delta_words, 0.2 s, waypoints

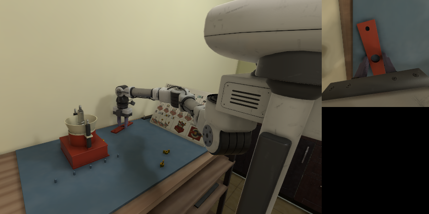R -211 438 937, 0 100 0, 92 0 -40, 39. Base. Camera 1362, 2 30 95, 100 -7 0

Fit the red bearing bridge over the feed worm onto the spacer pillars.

R up 5 tipaway 0 close 39 B500500500
